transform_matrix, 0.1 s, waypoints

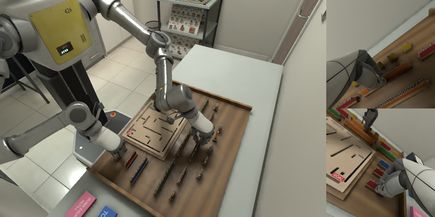R 524 -240 47, 0 0 -100, 100 1 0, 0, tips 17 43 135, 18 59 135, 7 47 71, -11 45 62. L 792 -37 47, 0 0 -100, -100 0 0, 0, tips 17 -42 134, 18 -59 135, 7 -48 73, -11 -44 64. Base. Camera 865 -427 698, -35 55 -76, 86 50 -3
right matrix: -0.007 1.000 -0.002 0.524 1.000 0.007 0.001 -0.240 0.001 -0.002 -1.000 0.047; gripper: 0.000; thumb: 0.017 0.043 0.135; index: 0.018 0.059 0.135; middle: 0.007 0.047 0.071; ring: -0.011 0.045 0.062
left matrix: 0.000 -1.000 -0.002 0.792 -1.000 0.000 0.001 -0.037 -0.001 0.002 -1.000 0.047; gripper: 0.000; thumb: 0.017 -0.042 0.134; index: 0.018 -0.059 0.135; middle: 0.007 -0.048 0.073; ring: -0.011 -0.044 0.064
base: 0.000 0.000 0.000

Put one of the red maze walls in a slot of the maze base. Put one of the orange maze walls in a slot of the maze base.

right matrix: -0.009 1.000 0.001 0.521 1.000 0.009 -0.001 -0.229 -0.001 0.001 -1.000 0.081; thumb: 0.019 0.056 0.130; index: 0.020 0.048 0.131; middle: 0.007 0.048 0.068; ring: -0.011 0.046 0.060
left matrix: 0.000 -1.000 -0.001 0.792 -1.000 0.000 0.000 -0.037 0.000 0.001 -1.000 0.047; thumb: 0.019 -0.054 0.129; index: 0.020 -0.049 0.132; middle: 0.007 -0.048 0.069; ring: -0.011 -0.045 0.061
